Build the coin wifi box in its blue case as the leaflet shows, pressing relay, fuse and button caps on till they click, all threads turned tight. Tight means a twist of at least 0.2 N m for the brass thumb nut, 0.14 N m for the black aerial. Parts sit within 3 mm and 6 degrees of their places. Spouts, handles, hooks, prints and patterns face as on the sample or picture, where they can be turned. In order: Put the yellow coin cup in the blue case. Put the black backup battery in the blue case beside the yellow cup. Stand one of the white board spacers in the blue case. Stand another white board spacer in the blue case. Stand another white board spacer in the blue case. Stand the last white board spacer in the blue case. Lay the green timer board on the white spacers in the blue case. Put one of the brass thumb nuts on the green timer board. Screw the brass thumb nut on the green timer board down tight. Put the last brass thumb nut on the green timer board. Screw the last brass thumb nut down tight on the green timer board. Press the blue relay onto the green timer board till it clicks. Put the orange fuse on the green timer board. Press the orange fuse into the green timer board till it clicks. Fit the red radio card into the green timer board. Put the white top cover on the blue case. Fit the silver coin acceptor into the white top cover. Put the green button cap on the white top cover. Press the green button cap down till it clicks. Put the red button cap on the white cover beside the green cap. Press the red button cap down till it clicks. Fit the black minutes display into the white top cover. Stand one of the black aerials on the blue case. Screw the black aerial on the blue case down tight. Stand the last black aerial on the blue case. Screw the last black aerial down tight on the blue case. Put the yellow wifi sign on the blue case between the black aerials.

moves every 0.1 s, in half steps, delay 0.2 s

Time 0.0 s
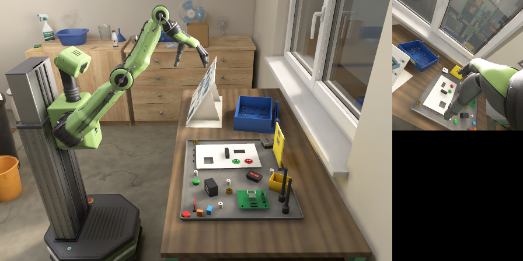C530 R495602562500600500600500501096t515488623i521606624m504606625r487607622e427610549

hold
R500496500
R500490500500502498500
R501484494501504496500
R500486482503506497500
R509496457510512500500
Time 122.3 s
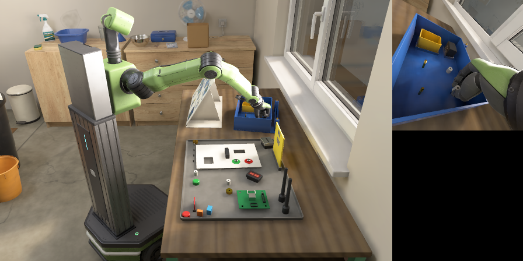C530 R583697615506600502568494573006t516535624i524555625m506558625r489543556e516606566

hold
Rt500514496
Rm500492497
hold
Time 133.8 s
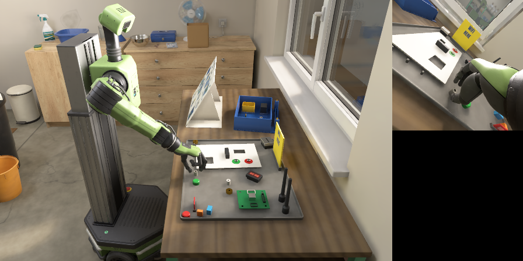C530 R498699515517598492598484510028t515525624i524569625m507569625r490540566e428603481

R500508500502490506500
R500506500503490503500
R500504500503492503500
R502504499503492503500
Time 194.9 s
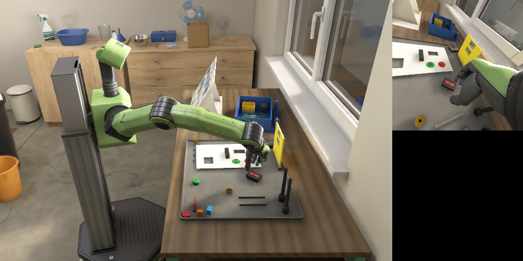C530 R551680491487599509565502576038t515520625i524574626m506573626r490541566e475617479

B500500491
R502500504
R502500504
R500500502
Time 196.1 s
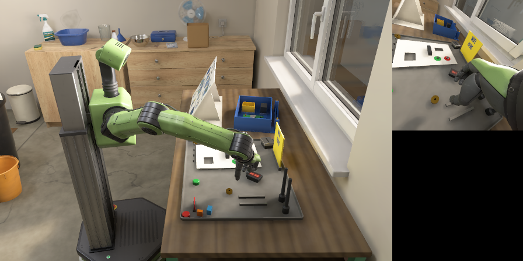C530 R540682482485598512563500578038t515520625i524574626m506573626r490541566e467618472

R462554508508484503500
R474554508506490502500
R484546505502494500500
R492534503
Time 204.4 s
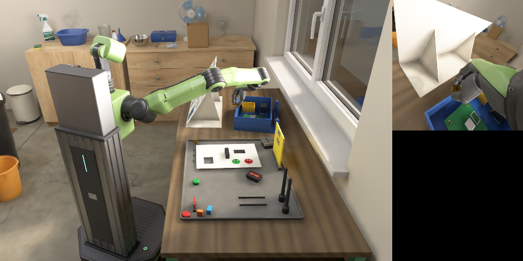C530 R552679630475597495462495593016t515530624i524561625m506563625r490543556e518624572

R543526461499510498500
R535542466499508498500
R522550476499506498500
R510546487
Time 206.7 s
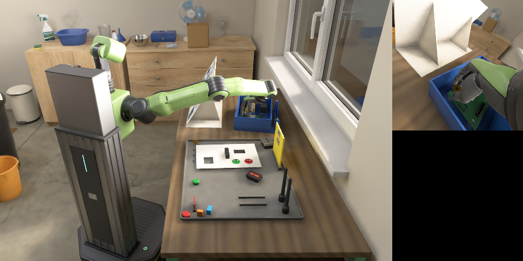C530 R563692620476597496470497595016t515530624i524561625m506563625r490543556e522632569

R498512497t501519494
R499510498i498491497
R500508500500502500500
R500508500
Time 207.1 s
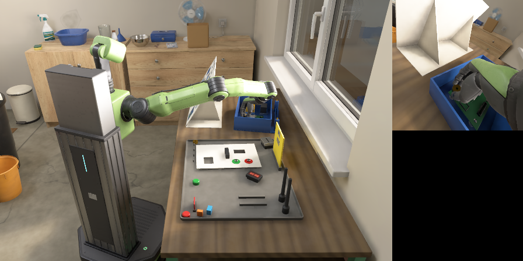C530 R562693620476597496469497595016t515530624i524561626m506563626r490543556e522633569

Rt501521493m500489495
hold
Rt502521493i499491497
Rm499488495
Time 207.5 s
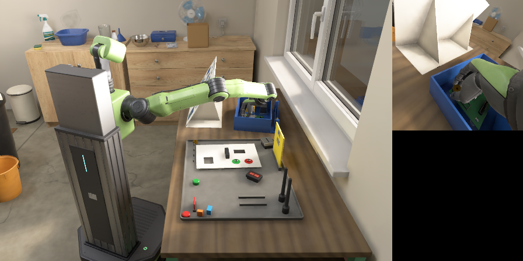C530 R562695620476597496470497595016t515530624i523561625m506563626r490543556e522634569

hold
hold
hold
hold
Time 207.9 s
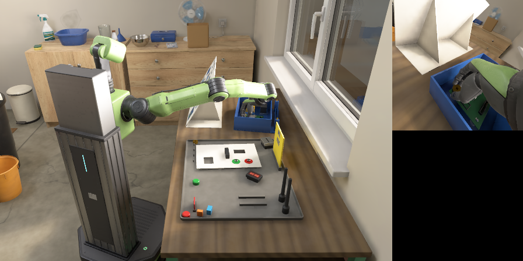C530 R562695620476597496470497595016t514530624i524560625m507563626r490543556e522634569

hold
R500502500
R499504498
R499506498
Rt503521493
R498502501
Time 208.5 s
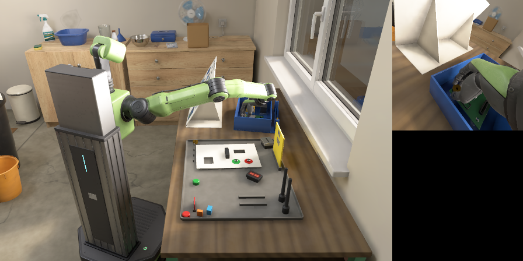C530 R562695619476597496470497595016t514530624i524560625m507563626r490543556e522634569

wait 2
Rt502511497i499495499m500494498
R500500500497500500500t499500500i500500501m500499500
Rt500498500i500502500m500501500
Rt500497500i500502500m500502500
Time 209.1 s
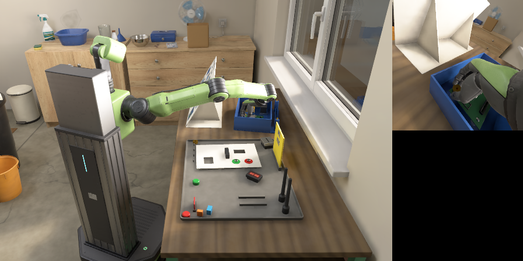C530 R562696620476597496470497595017t514530624i524561626m507563626r490543556e522634569

R500502500496500501500t500497500i500504499m500504500
R500500500490500500500t501495500i500507500m500506500r500499502
R501500504487500500500t501497500r500499505
R499500506487500500500m500502499r500499505
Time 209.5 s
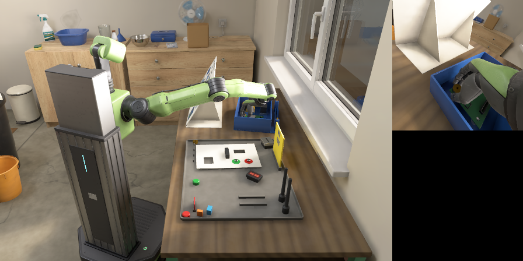C530 R562696619476597493470500595024t514526625i524564625m507567626r490543556e522634570

R500500503491500502500r500499505
Rm500499500r500499505
R500498500500500500500r500498504
Rr500499503
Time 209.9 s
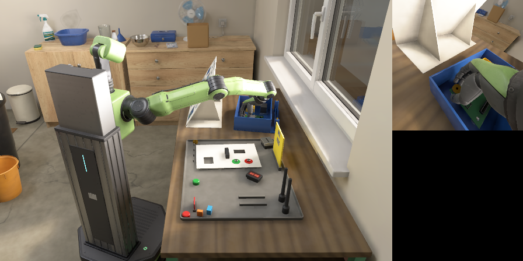C530 R562696620476596485470507595030t515524625i524569626m507570625r490542562e522634574

hold
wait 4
R516498495499504496500t500503499i499497499m500498499
R528496494498508491500t501507499i499495499m500496499r500500498
R518496514498508491500t500502500i500498500m500499500r500499500
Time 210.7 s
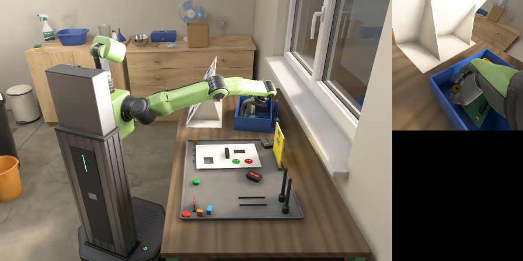C530 R563696620476596486470507595030t515524625i524569626m507569626r490541566e522634574

R494500535t500504499i499494499m500498499r500500499
R465500523500492507500t500505499i499495499m500497499r500500497
R449500495502484519500r500500497
R464502469502486519500r500500497
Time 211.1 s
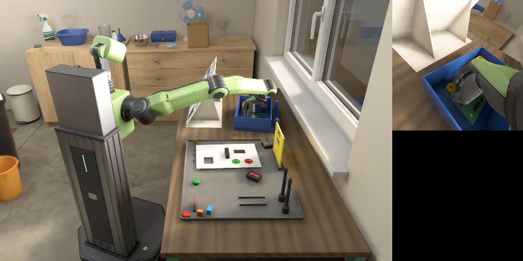C530 R565696622480597486475509596024t515527624i524566625m507567625r490540565e521633576

R492502459i500499500r500500497
R529500478500506493500t503502500i501503500m500502501r500500504
R551500505498516481500t501496501i501503501m500501501
R534500529498514481500m499496500
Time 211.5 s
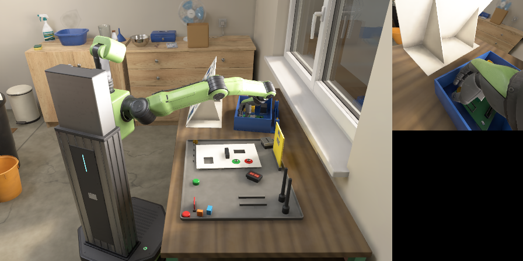C530 R559696618472595485466505594018t515531623i523563625m507565624r490540561e522634574

R503502540m499496500
R468502524500494507500t500499500
R449500495502486519500
R464500469502486519500t505507500
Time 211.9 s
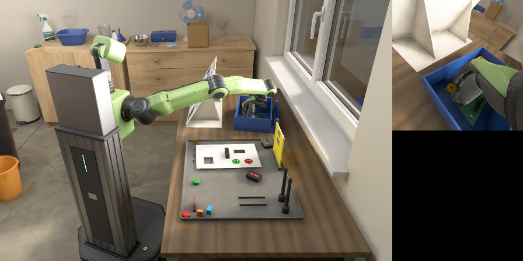C530 R565696622480597486474509596026t515526624i524567626m506567626r490540566e521633576

R497500460t506511500
R534500475500506493500t502505500
R551500505498516481500t500501500m500500499
R534502532498516481500t499499500
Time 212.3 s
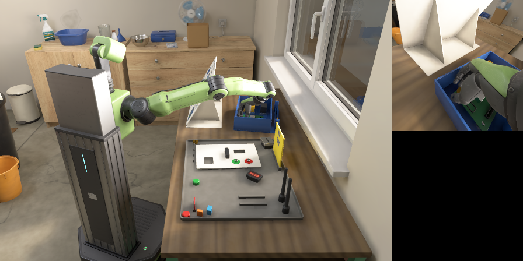C530 R559696618472595485466505594024t515527625i524566626m506566626r490540566e522634573

R504502542m500494498
R468500524500494507500t500499500i499497499m500499500
R449498495502484519500
R464500469502486519500t506506499
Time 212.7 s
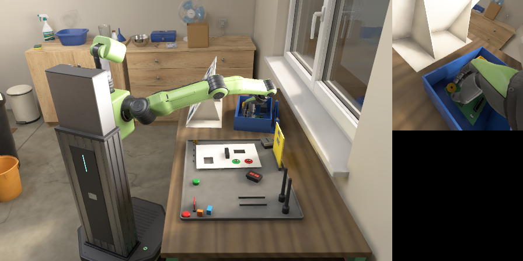C530 R565696622480597486475509596025t514527625i524567626m506566625r490540566e521633576

R496502458t507510499
R532500476500506493500i500501500
R549500506498516481500t500501500
R534500532498516481500t499499500m499493498
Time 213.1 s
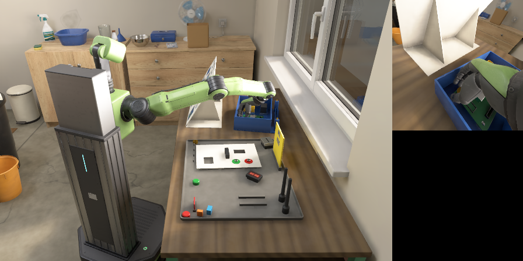C530 R559696618472595485466505594024t515527624i524566625m506567626r490540566e522634573

R504502542i499496500m499494498
R468500524499494506500m500499500
R449498495500484517500i500499500
R464500469502486519500t505507500
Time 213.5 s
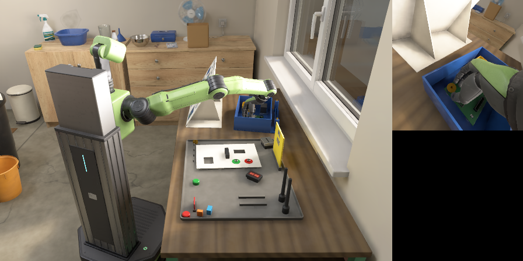C530 R565696622480597486475508596025t515526625i524567625m506566625r490540566e521633576

R496502458t507510499
R532500476500506493500
R549500506498514481500t501501500
R534500532498514481500t499499500m499493498
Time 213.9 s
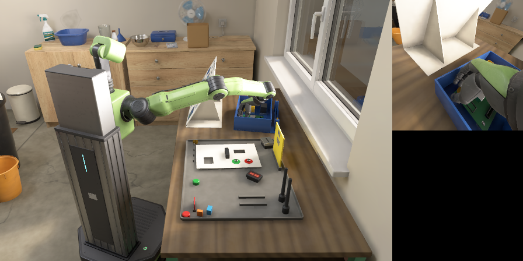C530 R559696618472595485467505594024t515527625i524566625m506567626r490540566e522634573

R504502542m499494497
R468500524500496507500t499499500i499497499m500499499
R449500495500486517500
R464502469502486519500t505507500m500501501
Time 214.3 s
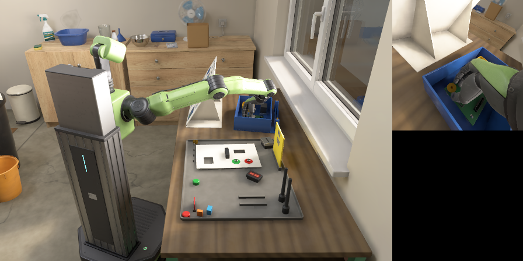C530 R565696622480597486474509596025t515526624i524567626m506566625r490540566e521633576

R497500460t507510499
R533498478500506493500t503505499
R549500506498514481500t500501500
R534500532498514481500t499499500m499493498
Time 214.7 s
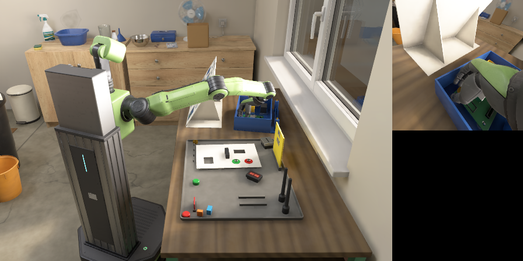C530 R559696618472595485466505594024t515527625i523566625m506567625r490540566e522634573

R504502542m500494498
R468500524500496507500m500499500
R449500495502486519500
R464502469502486519500
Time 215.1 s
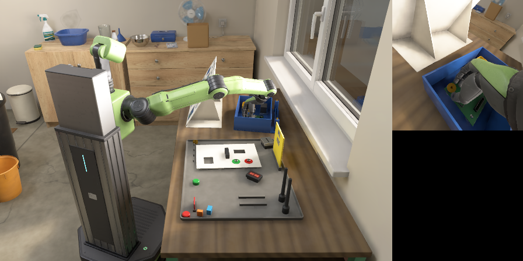C530 R565696622480597486474509596024t515526624i523567625m506566625r490540566e521633576

R497502460t507510499
R535500476500506493500
R551498505498514481500t500501500
R534500532498514481500t499499500m499493498
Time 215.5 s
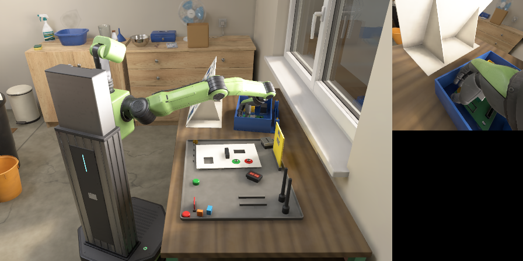C530 R559696618472595485466505594024t515527624i523566625m506567626r490540566e522634573

R504502542498508491500m500494498
R468502524500496507500m500499500
R449498495502486519500t500501500
R464500469502486519500t505506500m500501500
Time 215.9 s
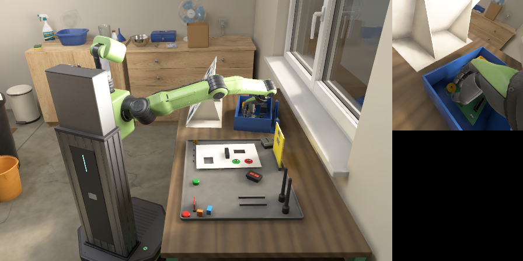C530 R565696622480597486474509596024t515527624i523567625m506566625r490540566e521633576

R497502460t507510500
R532500476500506493500t503505500
R551500505498514481500t500501500
R534500532498514481500t499499500m499493499
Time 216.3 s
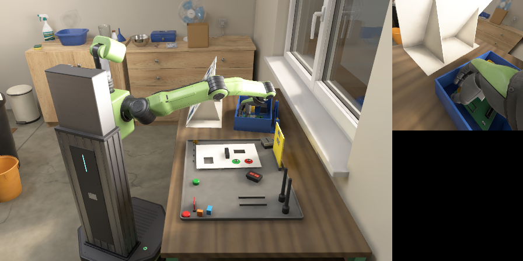C530 R560696618472595485467505594024t515527625i523566625m506567625r490540566e522634573

R504502542m499493499
R468500524500496507500m500498500
R449498495502486519500m500501500
R464500469502486519500m500501500
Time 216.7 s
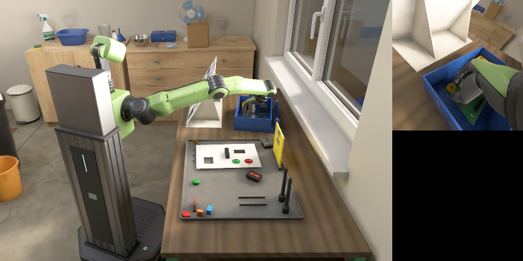C530 R565696622480597486474509596024t515527625i523567625m506566626r490540566e521633576

R493502460500492510500t507506499i500503501m500504500
R517502482499502498500t503501499i500503500
R523500510500508490500t500498500
R516500518500508490500
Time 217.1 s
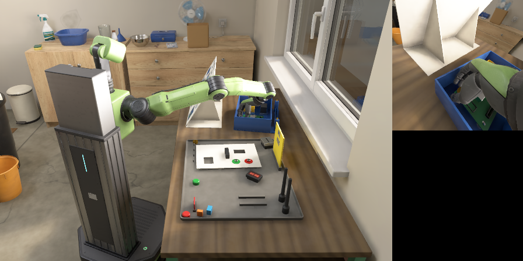C530 R559696618472595485466505594025t515526625i523567625m506567625r490540566e522634573

hold
R501500502
hold
hold
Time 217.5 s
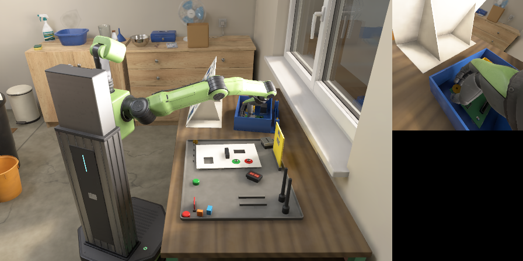C530 R563696620476596486471507595030t515524625i523569625m506570625r490540566e522634574

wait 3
R515498496499504496500t500503499m500499499
R529498496498506491500t500507499i500498500m500497499r500500498
R516498515498506491500t500502500i500501500m500499500r499500500
R494500535t500504500i500496500m500498500r500500499
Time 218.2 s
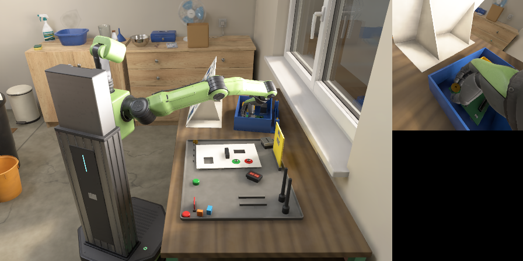C530 R565696619478596486472508596029t515526624i524570625m506569625r490540566e522634574

R465500524500494507500t500505499i500496500m500497500r500500497
R449500495502486519500m500497499
R464502469502486519500i500498499r500500497
R492502459t508508500i501500500m500501501r500500503
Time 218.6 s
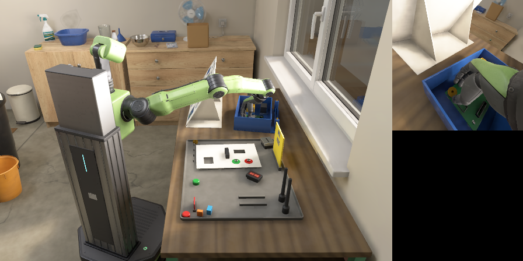C530 R562696623478596485472508596029t506522624i524567625m506566625r490540563e521632576

R529500478500506493500t506503500i500501500
R549500506498514481500t502497501
R535502531498514481500t500498500
R503502540t499498500i499497500m499495498
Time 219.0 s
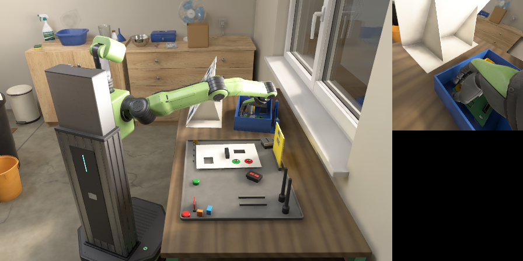C530 R563696618475596485469507595025t516529624i524567625m507572627r490540565e522634574

R467500522500496507500t499499500i499497500m500499499
R449498495502486519500i500499500
R464500469502486519500t505507500
R497502460t507511499
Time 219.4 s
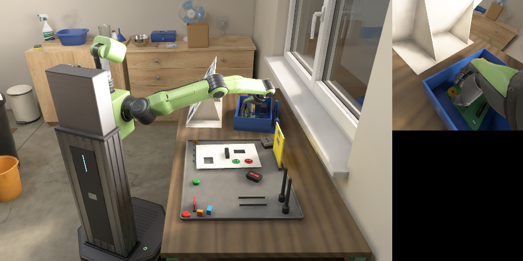C530 R562696623477596485471508596032t509519625i523566625m506566625r490540566e521633576

R534500475500506493500t503506499
R551500505498516481500t501501500
R534500532498516481500t499499500
R504502542t499498500m499494499
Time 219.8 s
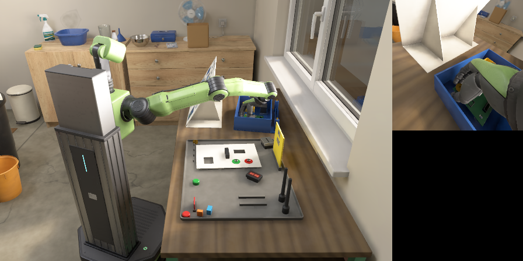C530 R563696618475596485469507595026t516529624i524568626m507573627r490540566e522634574

R468502524500494507500i499497499m500499500
R449500495502484519500i500499500
R464500469502484519500t505506500
R497500460t507510499
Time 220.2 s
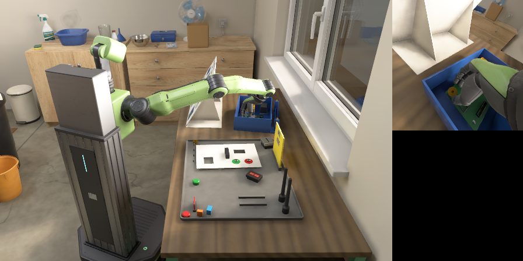C530 R562696623477596485471508596031t509520625i524566625m506566625r490540566e521633576

R532500476500506493500t503505500
R549500506498516481500t500501500
R534500532498516481500
R504502542t499499500m499494498
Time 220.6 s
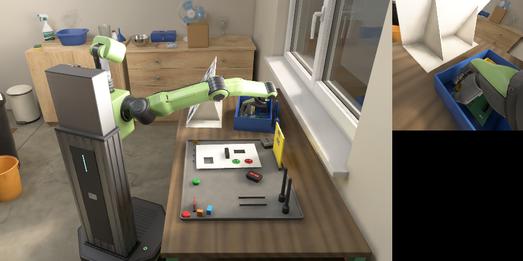C530 R563696618475596485469507595026t516528624i524567626m507573627r490540566e522634574

R468502524500494507500m500499500
R449500495502486519500
R464500469502486519500t506506500
R496500458t507510499
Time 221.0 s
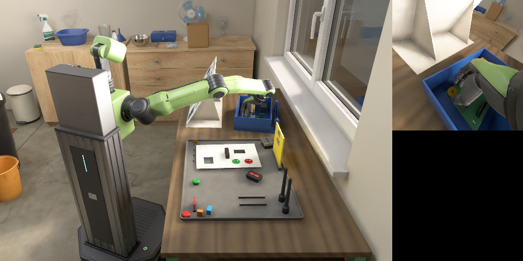C530 R562696623477596485471508595031t509520625i524566625m506566625r490540566e521633576

R532500476500506493500
R549500506498516481500t500501500
R534500532498516481500t499499500
R505502541m499493498
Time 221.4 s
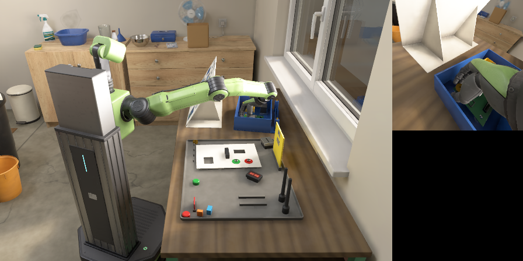C530 R563696618475596486469506595026t516529624i524567626m508573627r490540566e522634573

R468502524500494507500m499498499
R449500495500484517500m499500500
R464500469502486519500t504506500
R496500458t508510500m500501501
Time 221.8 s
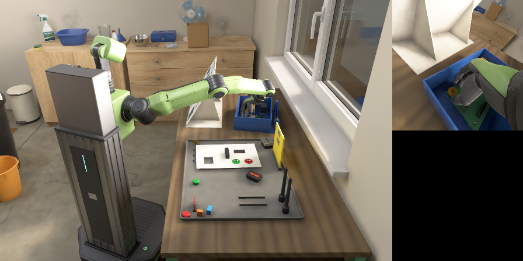C530 R562696622477596486471507596030t509520625i524566625m506565625r490540566e521633576

R532498476500506493500
R549500506498514481500t501501500
R534502532498514481500t499499500m500493498
R507502542m500493498
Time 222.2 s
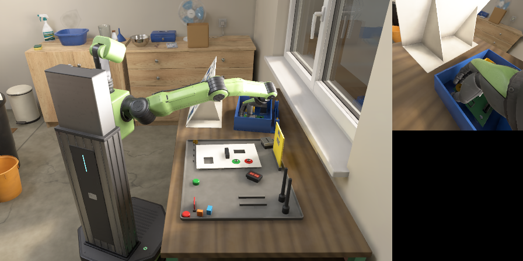C530 R563696618475596485469506595026t516529625i524566626m507573627r490540566e522634573

R471502524499496506500m500498499
R449498495500486517500m500501500
R464500469502486519500
R493502458t509509499
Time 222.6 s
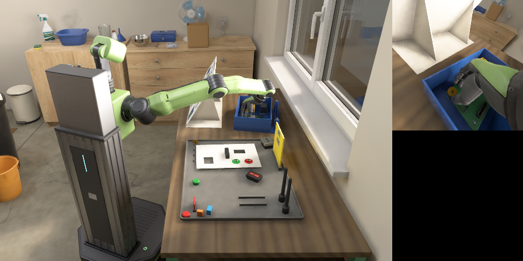C530 R562696623478596486471508596029t507521625i524566625m506565625r490540566e521633576

R532500476500506493500t505505499
R549500506498516481500t501501500
R537500533498516481500m498493498
R507502542m499493498
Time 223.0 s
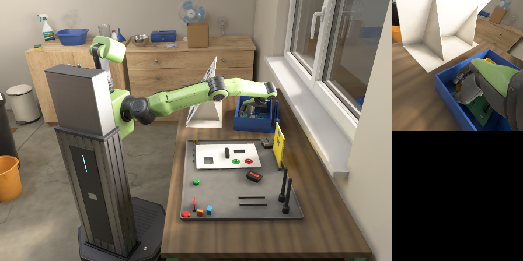C530 R563696617475596485469507595027t515528624i524567626m508574627r490540566e522635573

R468500524500494507500i499497499m500498500
R448498497502484519500
R464500469502486519500m500501500
R492502459501492512500t511507499i500504500m500504500
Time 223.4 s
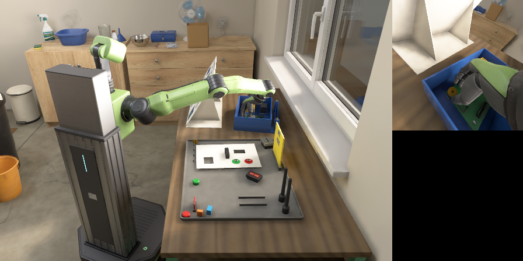C530 R562696623477596486471507595030t508521625i524566625m506565625r490540566e521633576

R516498481499502498500t504502499
R523498510498508491500t501498500
R517498520500508490500t499498500
hold
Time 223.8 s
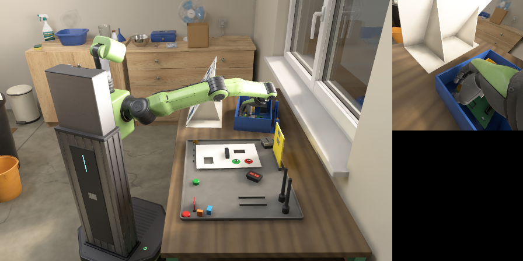C530 R561696618473595485468506594029t516526624i524569625m507572626r490540566e522634573

Rt499499500
hold
hold
hold
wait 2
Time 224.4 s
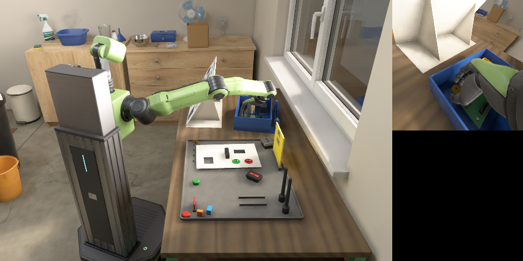C530 R563696620476596486470507595030t515524624i524570625m506570625r490540566e522634574

R499498498512498499500
R498498497520496497500
R496498495517484492500
R497498500506472488500
R495498504498466487500
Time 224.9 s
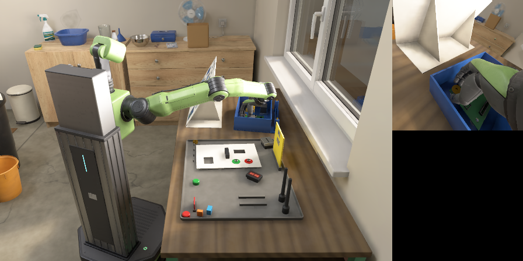C530 R563696619478597494468499595030t515524624i524570625m506570625r490540566e522634571

R495498504496464488500
R496502501496464488500
R498504501496464491500
R497504502496466491500
